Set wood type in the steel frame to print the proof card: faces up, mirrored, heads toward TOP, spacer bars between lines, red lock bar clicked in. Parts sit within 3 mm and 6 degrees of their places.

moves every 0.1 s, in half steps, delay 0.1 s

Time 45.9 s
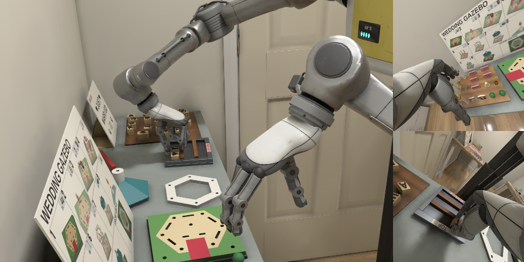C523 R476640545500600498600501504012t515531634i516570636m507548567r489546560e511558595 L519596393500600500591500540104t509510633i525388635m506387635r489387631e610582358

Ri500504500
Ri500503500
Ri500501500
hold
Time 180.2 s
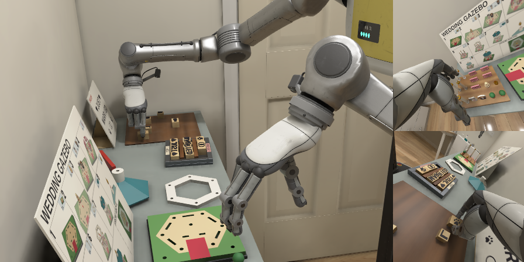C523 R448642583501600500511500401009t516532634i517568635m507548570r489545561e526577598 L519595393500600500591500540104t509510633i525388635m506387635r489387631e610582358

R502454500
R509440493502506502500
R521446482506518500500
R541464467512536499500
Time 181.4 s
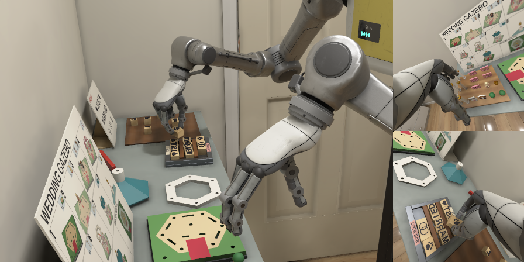C523 R479629556513599510418517445010t516532634i517568635m507549568r489546560e566596603 L519596393500600500591500540104t509510633i525388635m506387635r489387631e609582358

R579500438495574520500
R566504447497562518500
R551510460499544514500
R530514476499526508500
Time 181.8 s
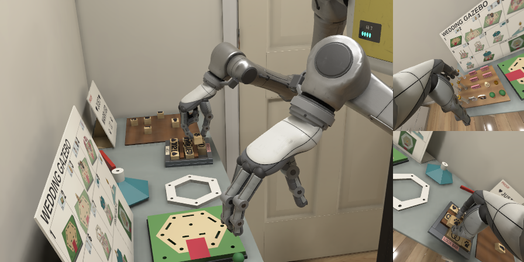C523 R494629543503600501400503491010t516532634i517568635m507549568r489546560e588612583 L519595392500600500591500540104t509510633i525388635m506387635r489387631e609582358

R515518489
R504516496502502500500
R502510502
R502504502
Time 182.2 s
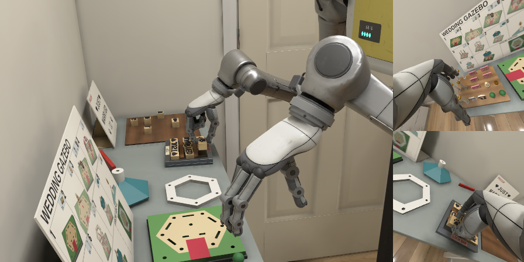C523 R496633541500600501400500499010t516532634i517568635m507549568r489546560e596614575 L519596392500600500591500540104t509510633i525388635m506387635r489387631e609582358

hold
R502500500
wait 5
R500500502
hold
hold
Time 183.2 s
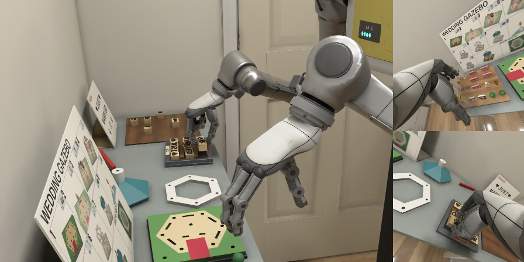C523 R497633541500600501400500499010t516532634i517568635m507549568r489546560e596614575 L519596392500600500591500540104t509510633i525388635m506387635r489387631e609582358

hold
R502510502
R504518502498502500500
R504518502
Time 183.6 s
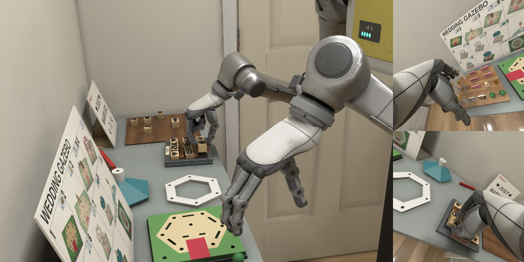C523 R496635541500600501400500499010t516532634i517568635m507549568r489546560e596614575 L519596392500600500591500540104t509510633i525388635m506387635r489387631e609582358

R502512502
R500508504
R500506506
R500506504
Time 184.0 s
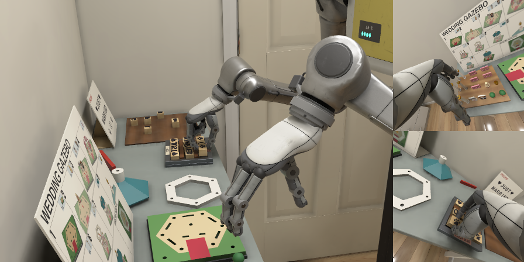C523 R496638542500600500400500500010t516532634i517568635m507549568r489546560e598614574 L519596392500600500591500540104t509510633i525388635m506387635r489387631e609582358

R502506502500500502500
R502506500
R502506500t502508498i500493498r500501500
Rt501503499i500498499
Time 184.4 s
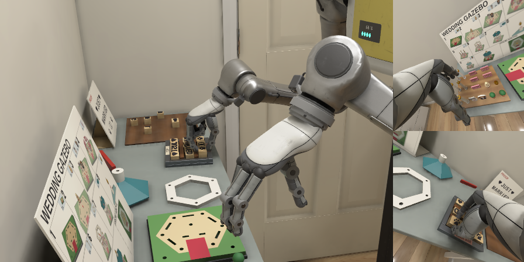C523 R496639542500600500400500500010t516532634i517568635m507549568r489546560e599614574 L519596392500600500591500540104t509510633i525388635m506387635r489387631e609582358

Rt500499500i501500500r500499500
Ri501500500r500499500
Rt500499500i500501500
Rt500499500
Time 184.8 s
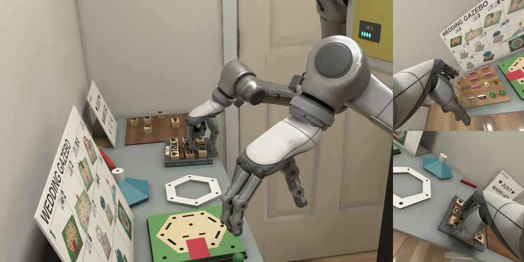C523 R496640542500600500400500500012t515531634i518569635m507549568r489545560e599614574 L519596392500600500591500540104t509510633i525388635m506387635r489387631e609582358

Rt500498500i500502500
Ri500501500
Ri500501500m500499504r500499503
Rr500499504
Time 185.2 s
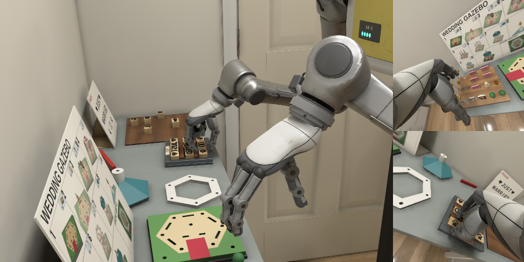C523 R496640542500600500400500500015t515529634i517571635m507549568r489545561e599614574 L519596392500600500591500540104t509510633i525388635m506387635r489387631e609582358

Rm500499504
Ri500501500m500499503r500500503
Rm500500502
Rm500500502
Ri499500500
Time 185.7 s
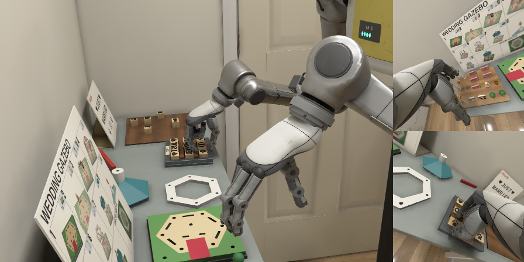C523 R496640542500600500400500500014t515529634i517572635m507547574r489544566e599614574 L519596392500600500591500540104t509510633i525388635m506387635r489387631e609582358

R502496500r500499501
R502482500
R498466502t500501500m500500506r500499505
R484462503500496500500t501503500i500497500
R464468501500492500500t500504499m500500504r500500503
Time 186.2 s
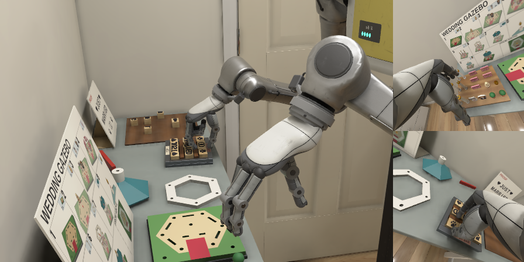C523 R496636542499600500400499500014t515529634i516572635m507547576r489543568e598614575 L519596392500600500591500540104t509510633i525388635m506387635r489387631e609582358

R432480501500486500500t500500501i500501500
R406492503500482498500t500499500i500501500
R389498504500478500500t500503499i500497499
R383498503500476500500t500501500i499500500
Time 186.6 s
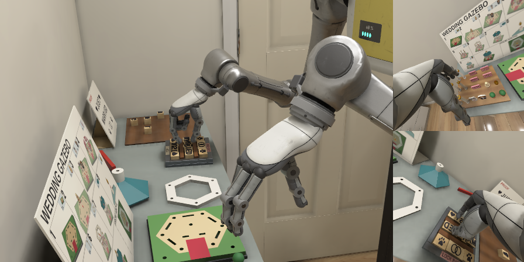C523 R482632542500600501401500490012t515531634i517571635m507547580r489543571e581613579 L519596392500600500591500540104t509510633i525388635m506387635r489387631e609582358

R381496503498476502500i500501500
R381496503498476502500t500503500i501498500m500500499r500500499
R381498503500476502500t500509498i501492498m500500497r500500497
R383498503500476502500t501511497i501490498m500500496r500500497
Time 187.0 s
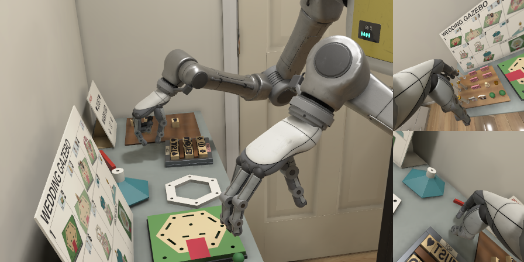C523 R460632543501600500403501475011t515532634i517571635m507547580r489543571e557607583 L519596393500600500591500540104t509510633i525388635m506387635r489387631e609582358

R389496504498478502500t499496501i499502501m499500502r500500502
R400498502498480504500m499500502
R426504502500484504500m500500502
R452512502500490504500m500500501
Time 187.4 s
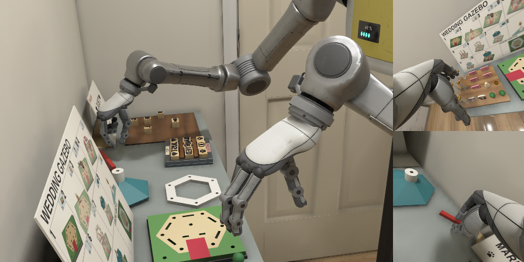C523 R432632543501600500410501456006t516534634i517568635m507547579r489543571e536597582 L519596393500600500591500540104t509510633i525388635m506387635r489387631e609582358

R476516500500496502500
R494516500
R502514500
R502510500
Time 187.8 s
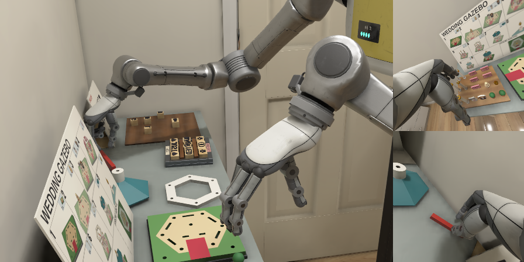C523 R425635544501600500412501452010t515532635i517569635m507547580r489543572e530594579 L519596393500600500591500540104t509510633i525388635m506387635r489387631e610582358

hold
hold
hold
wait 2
R504496498
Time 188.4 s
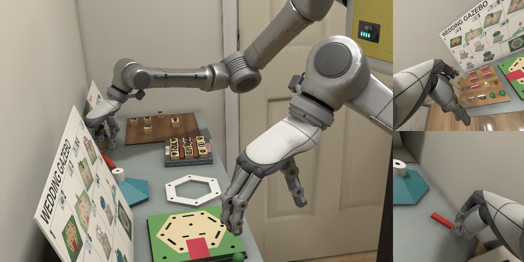C523 R425637544500600500412500452010t515532635i517569635m507547580r489543572e530595579 L519596393500600500591500540104t509510633i525388635m506387635r489387631e610582358

hold
hold
hold
R504508498
R504520496
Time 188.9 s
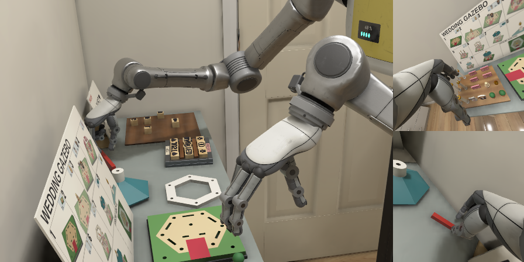C523 R425637544500600500412500452010t515532635i517569635m507547580r489543572e530595579 L519596393500600500591500540104t509510633i525388635m506387635r489387631e609582358

R504528496
R504530498t501503500i500499500
R504520500t501506500i500496500
R502508500t501506500
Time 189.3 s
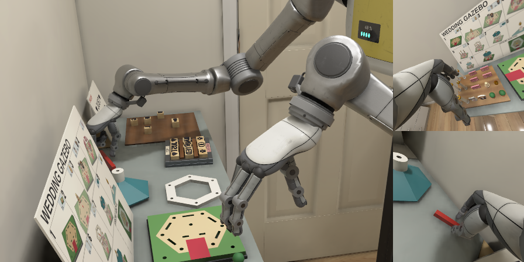C523 R426643543501600500412501452009t516532635i517569635m507547580r489543572e531596578 L519596393500600500591500540104t509510633i525388635m506387635r489387631e609582358

Rt501505500i500495500
Rt501505500i501495500
Rt501505500i501495500
Rt500503499i500497499
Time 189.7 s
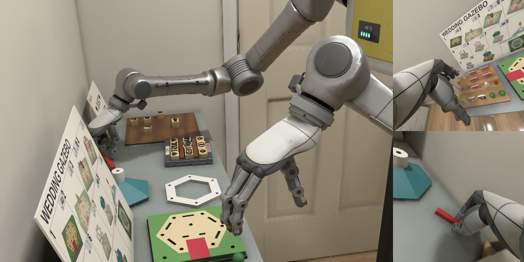C523 R425644543500600500412501452001t516538635i517564636m507547580r489543572e531597577 L519596393500600500591500540104t509510633i525388635m506387635r489387631e609582358

Rt501507497i501493497m500500498r500500498
Rt501511496i502489496m500500496r500500497
R502494498t501512496r500500497
R502468498t501512496m500500497r500500497
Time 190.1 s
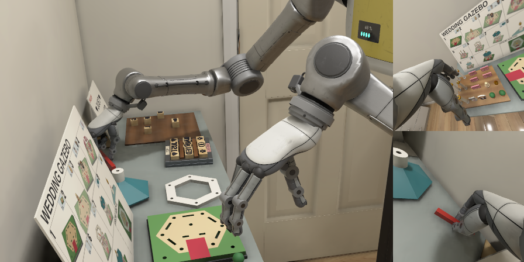C523 R425644543501600500412501452000t517540634i518563635m507547577r489543569e532597577 L519596393500600500591500540104t509510633i525388635m506387635r489387631e609582358

R506442500t501512496m500500497r500500497
R522436504500502504500t501511496i501489496m500500497r500500497
R544448507498506506500t501511496m500500497r500500497
R577470510495512508500t501511496m500500497r500501497
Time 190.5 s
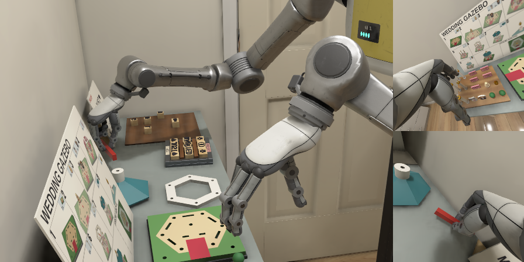C523 R428634544498600500411499454000t517540634i517563635m507547574r489543565e533596580 L519596393500600500591500540104t509510633i525388635m506387635r489387631e609582358

R609490514493518512500
R627498518493520514500t501511497m500500497r500501497e639558512
R635500518493520516500
R637500516495522516500t501511497m500501497r500501498
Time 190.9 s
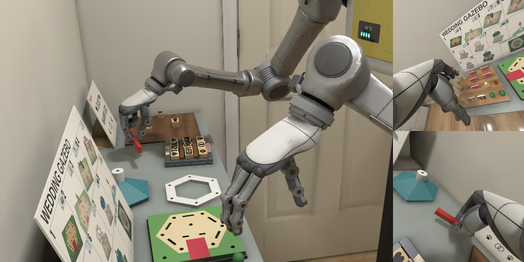C523 R451631546489599496407488466000t517540634i517563635m507547570r489545562e555605586 L519595393500600500591500540104t509510633i525388635m506387635r489387631e610582358

R637500516495522514500
R635502518495522514500
R635502518497522516500t501511496r499501499
R627502516499520516500e668488454
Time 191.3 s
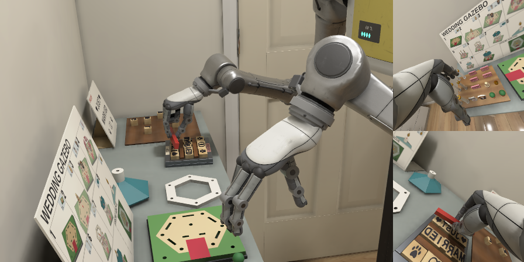C523 R480631550476597495405476482000t517540634i517563635m507548568r489545560e591612581 L519596393500600500591500540104t509510633i525388635m506387635r489387631e609582358

R615502515499518514500e648468479
R589508513499514510500e613462496
R560514506498508506500e576468500
R530516504498504504500e538480503
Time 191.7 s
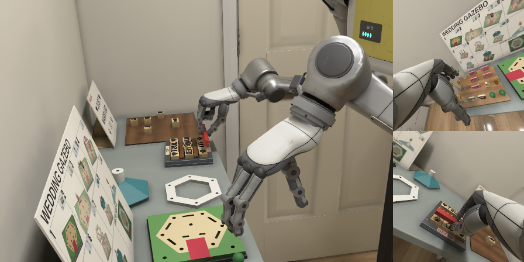C523 R501631553467594498406467494000t517540634i517562635m507548568r488546560e623607575 L519595392500600500591500540104t509510633i525388635m506387635r489387631e609582358

R512516503e513490509
R504512500e501494516
R502506500e497494516
Re497496510
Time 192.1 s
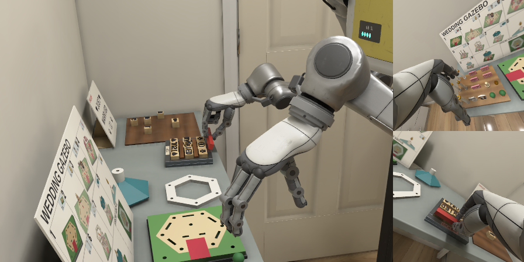C523 R503634553465594498406465495000t517540634i517563635m507548568r488546560e628604577 L519596392500600500591500540104t509510633i525388635m506387635r489387631e609582358

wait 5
R502500502
hold
hold
hold
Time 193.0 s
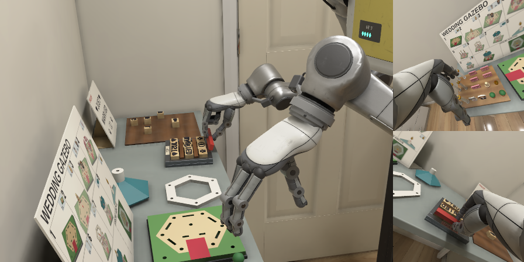C523 R503635553465594498406465495000t517540634i517563635m507548568r488546560e628603578 L519596392500600500591500540104t509510633i525388635m506387635r489387631e609582358

R500504502502500500500
R500508504
R500510502
R502512502500502500500
R500512502
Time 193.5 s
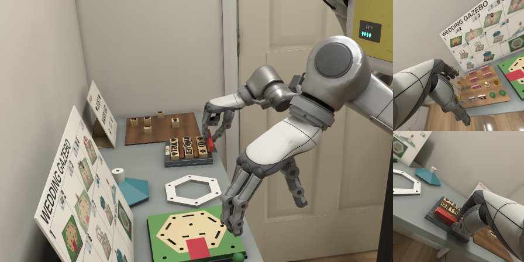C523 R503637553466594499406466495000t517540634i517563635m507548568r488546560e628604578 L519596392500600500591500540104t509510633i525388635m506387635r489387631e609582358

R498508500
R492504499
R486500501
R486500501
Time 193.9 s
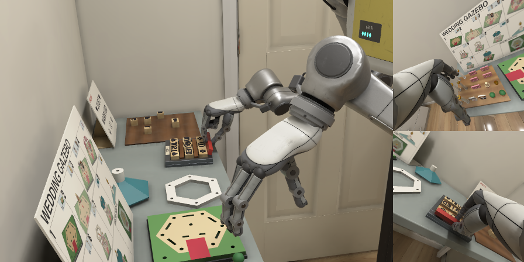C523 R502639553466594499406466495000t517540634i517562635m507548568r488546560e627605576 L519596392500600500591500540104t509510633i525388635m506387635r489387631e609582358

R488500501
R494500498506500500500e485504507
R498502496510500501500e489504507
R502502496508500501500e494502506
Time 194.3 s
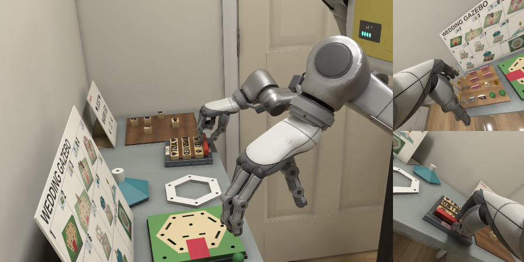C523 R499639553466594501406466495000t517540634i517562635m507548568r488546560e624606577 L519596392500600500591500540104t509510633i525388635m506387635r489387631e609582358

R502502498e495498510
hold
R502502500498500500500t501509498i501492498
Rt500503499i500497499
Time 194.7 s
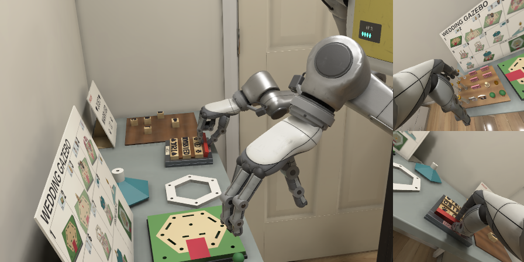C523 R499639552465594504406466494000t517540634i517562635m507548568r488546560e623606579 L519595392500600500591500540104t509510633i525388635m506387635r489387631e609582358

Rt500499500i500501500
hold
Ri500501500
Rt500500499i500501500
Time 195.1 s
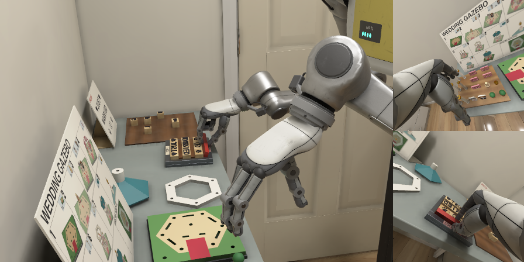C523 R499640552465594503406466494002t516538634i517564635m507548568r488546560e623606578 L519596392500600500591500540104t509510633i525388635m506387635r489387631e609582358

Rt500497500i500503500
Rt499494500i499506500m500500502r500499503
Ri499507500m500497505r500499506
Ri499506500m500499507r501499506
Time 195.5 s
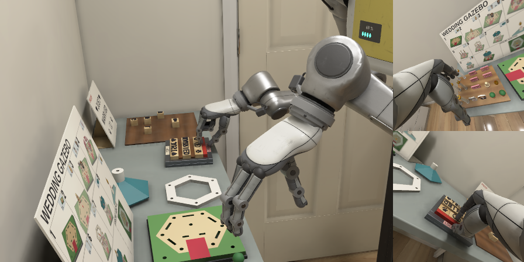C523 R499640552466594503406466494006t516535634i517567635m507548569r488546560e624606578 L519596392500600500591500540104t509510633i525388635m506387635r489387631e609582358

Ri500501500m500500504r501499506
Rt499497500i500498500m500500502r500499505
Rm500500502r500499504
hold
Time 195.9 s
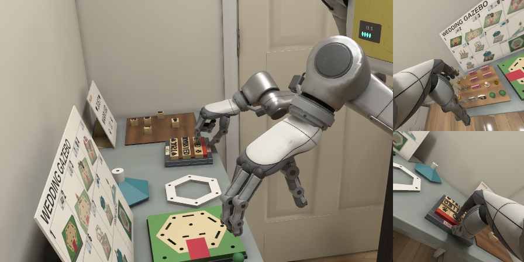C523 R499640552466594503406466494011t515532634i516571635m507547574r489544569e623606579 L519596392500600500591500540104t509510633i525388635m506387635r489387631e609582358

Rt500501500m500500502
R502496500498500498500m500500502r500500501
R502490502499500488500m500500502
R502484502498500478500m500500502
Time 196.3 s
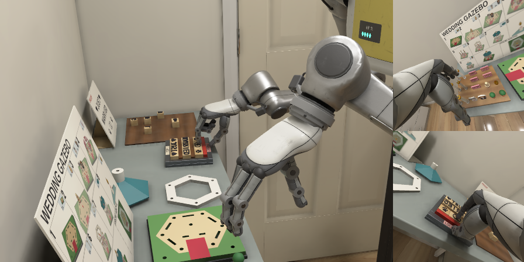C523 R500640552467595503406468494010t516532634i516570635m507546577r489544571e623606579 L519596392500600500591500540104t509510633i525388635m506387635r489387631e609582358

R506484502497500466500m500500502
R512488503497500458500
R510496503499500464500m499501502
R504504502498500476500
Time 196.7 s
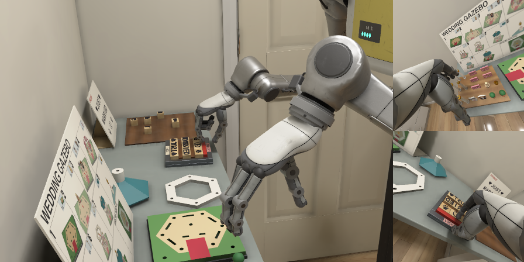C523 R502637553492600501400492495009t516532634i516570635m507546579r489544571e611604590 L519596393500600500591500540104t509510633i525388635m506387635r489387631e609582358

R500510502499500486500m500501501
R502514500
R502514500
R504520500
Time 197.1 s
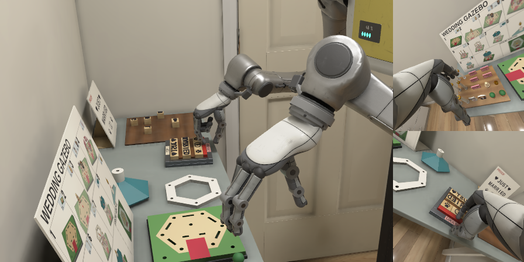C523 R502639553500600500400500495010t516532634i516569635m507547580r489544571e605604593 L519595392500600500591500540104t509510633i525388635m506387635r489387631e609582358

R504524500i500501501
R504528500
R504528500
Ri499503502
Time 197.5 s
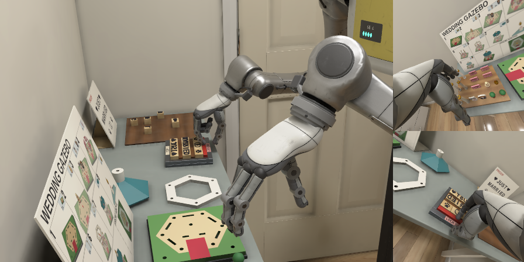C523 R502639553498600500400498495009t516532634i517567634m507547580r489544571e605604592 L519596392500600500591500540104t509510633i525388635m506387635r489387631e609582358

Ri499504502
Ri499505502
R508524501500500494500i499506502
R508506501i499507502
R506482500i499507502
R498452498i499505502
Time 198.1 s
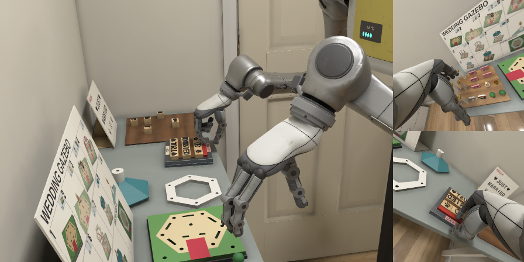C523 R502639553499600500400499495010t516532634i516570636m507547581r489544571e606604592 L519596392500600500591500540104t509510633i525388635m506387635r489387631e609582358

R494428494i500499500
R489420483i501497499
R484422475i501497498
R480436474i500498499
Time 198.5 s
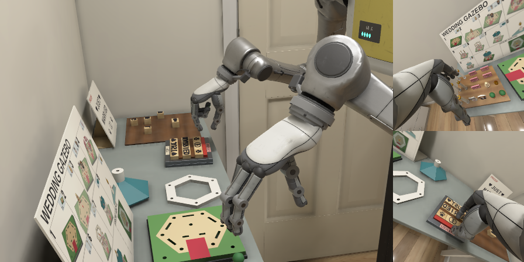C523 R501627551500600500400500495011t516532634i516571636m507547581r489544571e598605594 L519595393500600500591500540104t509510633i525388635m506387635r489387631e609582358

R478452476500500500500e451554406
R483468481e472570362
R495482484e480544398
R499492490e485518455
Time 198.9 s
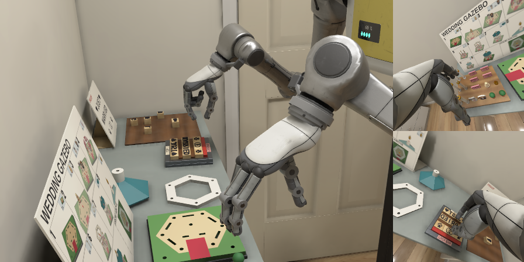C523 R496615546500600500400500495010t516532634i516569635m507547581r489544571e587613579 L519596392500600500591500540104t509510633i525388635m506387635r489387631e609582358

Re491506483
hold
hold
hold
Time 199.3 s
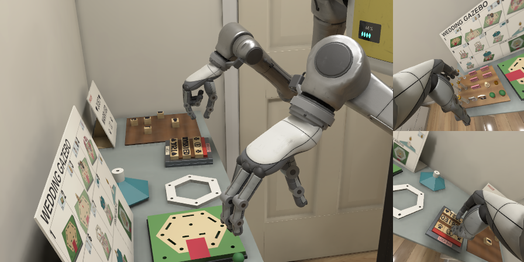C523 R496615545500600500400500495010t516532634i516569635m507547581r489544571e586616573 L519595393500600500591500540104t509510633i525388635m506387635r489387631e609582358

R502498500
hold
hold
hold
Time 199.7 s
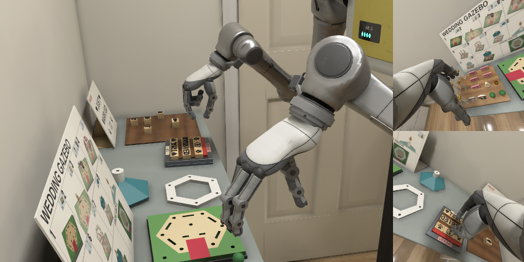C523 R496615545500600500400500495010t516532634i516569635m507547581r489544571e586616573 L519596392500600500591500540104t509510633i525388635m506387635r489387631e609582358

hold
hold
hold
hold
